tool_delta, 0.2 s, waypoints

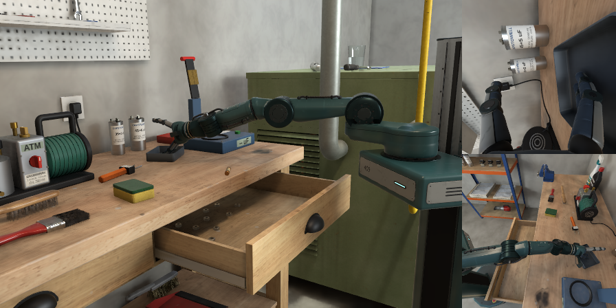R -255 252 1391, -82 26 50, 22 97 -13, 106, tips 0 -63 122, 10 60 124, -10 60 124. Camera 1203, -1 22 97, 100 2 0

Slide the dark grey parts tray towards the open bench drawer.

R500502501499501501500t500500500i500503499m500503499
